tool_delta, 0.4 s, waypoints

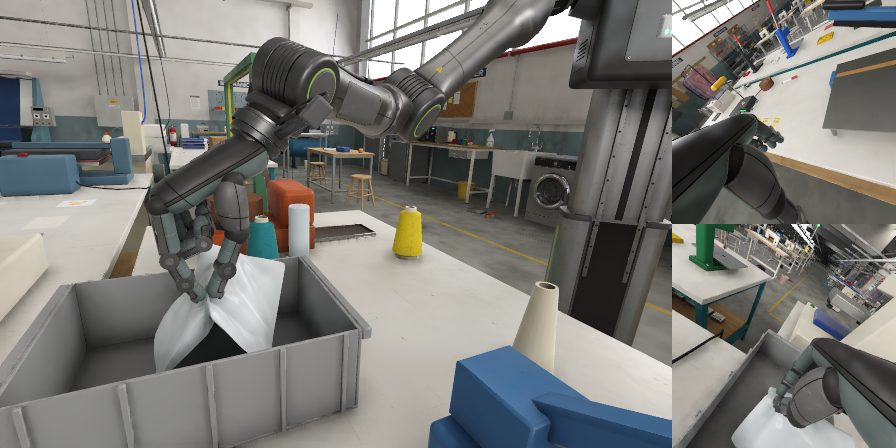R -135 171 336, 3 100 -7, -92 1 -40, 0, tips 18 46 147, 20 63 148, 8 54 75, -12 51 66, -26 50 60. L 701 72 35, 0 100 0, 37 0 93, 114, tips 18 13 147, 25 -124 148, 5 -124 149, -15 -125 145, -33 -123 122. Camera 303, 1 28 96, 100 -3 0

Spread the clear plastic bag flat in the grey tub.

R512500544500505501500t500507498i501494498m500500500r500500500l501499501 L500500500500500500500
